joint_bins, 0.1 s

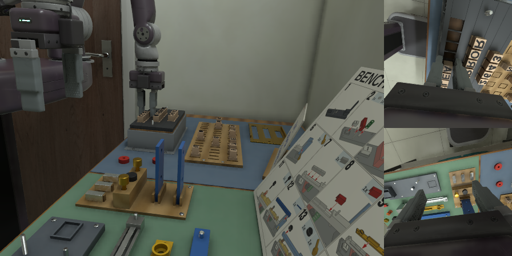R joints 10 -10 23 132 0 35 -10, 280 -226 199, 0 0 -100, -1 100 0, 94. L joints -5 12 33 125 1 9 -86, 308 167 81, 0 0 -100, 100 1 0, 24. Torso joints 702. Base. Camera 551 -617 292, -12 95 -30, 99 15 5

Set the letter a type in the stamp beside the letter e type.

128 128 128 128 128 128 128 255 128 128 128 128 128 128 128 84 128 128 128 128
